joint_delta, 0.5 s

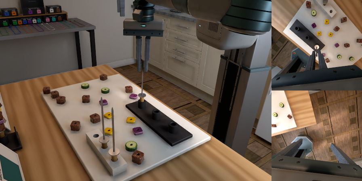R joints -19 128 24 123 -58 72 -130, 450 -370 293, 0 0 -100, -14 -99 0, 128. L joints 98 45 -90 120 -82 92 -39, 516 204 190, -1 0 -100, 92 -40 0, 12. Torso joints 724. Base. Camera 775 935 496, -27 -85 -46, -95 30 1

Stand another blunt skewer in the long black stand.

L547506525449550551491517 B500500500
